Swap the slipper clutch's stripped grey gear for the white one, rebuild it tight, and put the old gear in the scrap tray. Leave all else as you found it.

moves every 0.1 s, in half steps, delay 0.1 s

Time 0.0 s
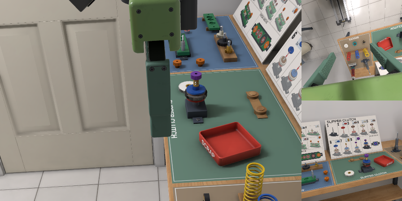C532 R498565349500600500498500600104e402442327

hold
B500500504
B500500516
B500500532
B500500546
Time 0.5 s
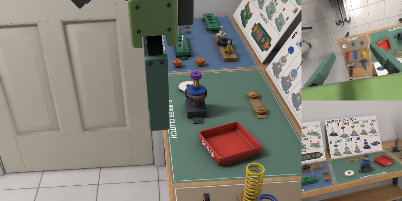C532 R497565354500600500495500600104e401442328

B500500557
B500500565
B500500570
B500500570
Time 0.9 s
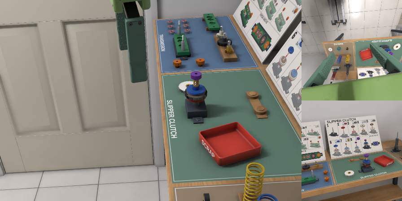C532 R487565385500600500477500597104e398442341

B500500567
B500500559
B500500548
B500500535
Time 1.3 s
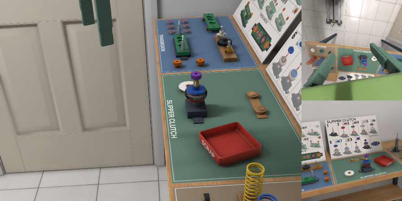C532 R468565417500600500457500590104e389442358

B500500520
hold
hold
hold
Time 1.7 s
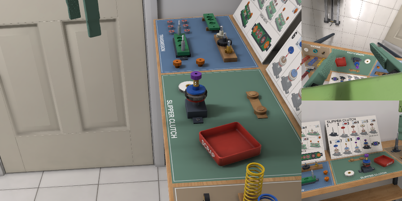C532 R464565422500600500454500589104e387442360

hold
hold
R522500510500520500500
R545502522500542500500
R572510535500562500500
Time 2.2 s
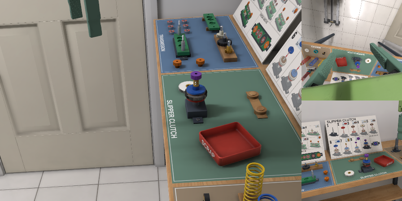C532 R466565423500600500459500591104e388442361

R588512543500574500500
R598520550500578500500
R598526550500578500500
R594532548501580498500
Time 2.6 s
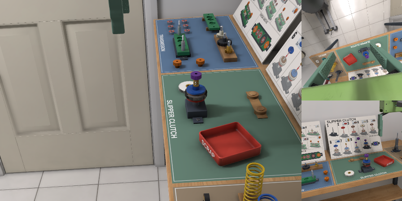C532 R484568432499600500510500599104e403451370

R594540545501580498500
R590550544501580498500
R585562541500580500500
R573574538500580500500
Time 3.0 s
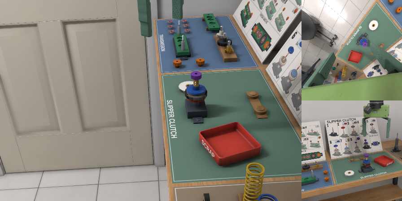C532 R504576442500600500565500576104e420464380

R562584532501578498500
R543580521501578498500
R525572512501576498500
R513552506501560498500
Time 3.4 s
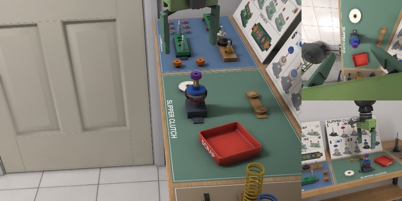C532 R517593449499600500597501525104e434478389

R505536503500540500500
R502520501500520500500
R500514500
R500510500
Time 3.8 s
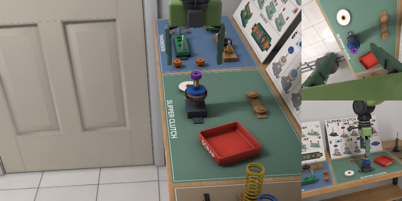C532 R519602450499600500600501492104e438482391

R500506500
hold
hold
R500500500
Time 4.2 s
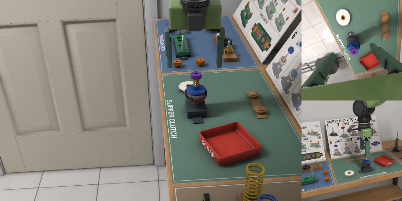C532 R519603450499600500600501492104e438483391

hold
R501502498500500500460
R502514487500500500460
R504528478500500500460
R504534482500500500460
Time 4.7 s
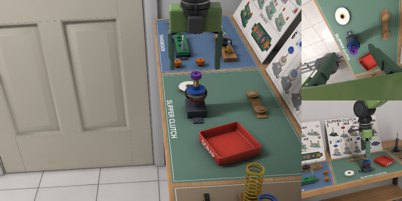C532 R520605448499600500600501493086e438483391

R503532495500500500460
R499526502500500500472
R498520499
R500512500
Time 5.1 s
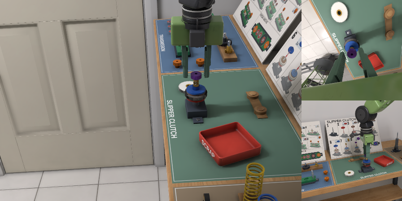C532 R520612447499600500600501493037e441485391

R500508500
hold
R500502500
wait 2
R500498500500500500474
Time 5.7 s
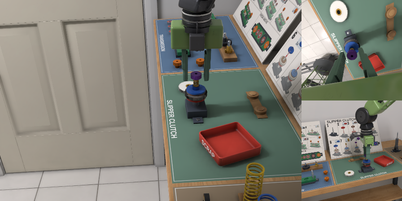C532 R520613447499600500600501493037e441486392

hold
R500500500
hold
hold
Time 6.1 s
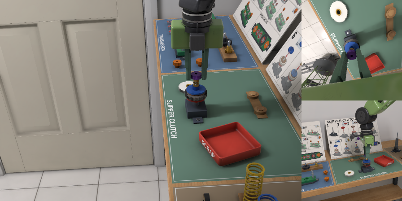C532 R520613447499600500600501493025e441486392

hold
hold
hold
R500500500500466500500
R500500500500432500500
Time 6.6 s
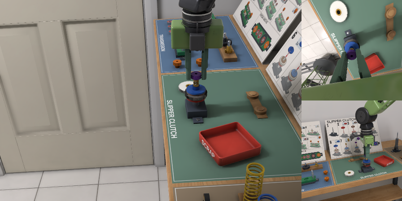C532 R520613447499600500600501493024e441486392

R498500499500418500500
R498500499501418498500
R498500499500418500500
R498500499500418500500
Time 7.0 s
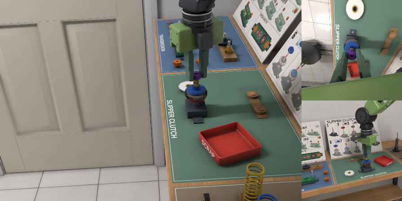C532 R520613447500600500589500546024e441486392

R498500499500420500500
R498500499500420500500
R498500499500420500500
R498500499500420500500
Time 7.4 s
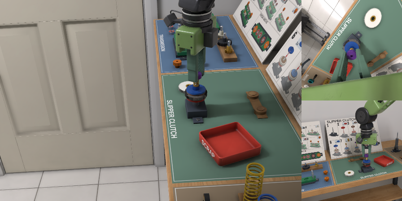C532 R520613447500600500539500592024e441486392

R498500499500418500500
R498500499500418500500
R498500499500420500500
R498500499500420500500
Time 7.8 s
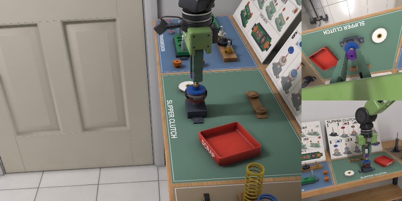C532 R520613447500600500486500599024e441486392

R498500499500418500500
R498500499500418500500
R498500499500420500500
R498500499500420500500
